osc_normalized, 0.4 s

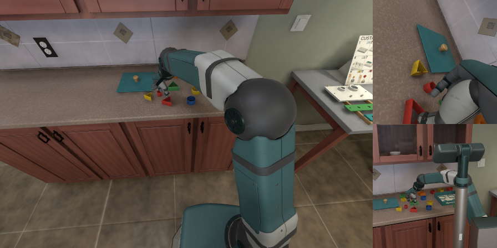R 577 350 997, 12 -12 -99, 70 72 0, 20, tips 15 22 125, 15 71 125, 6 44 74. Base. Head 6 50. Camera 17 181 1441, 64 7 -76, 11 -99 0

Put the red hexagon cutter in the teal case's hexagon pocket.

[0.000, 0.001, -0.055, 0.000, 0.000, 0.000, 0.58, 0.000, 0.000, 0.000, 0.000, 0.000, 0.000, 0.000, 0.000, 0.000, 0.000, 0.000, 0.000, 0.000, 0.000]
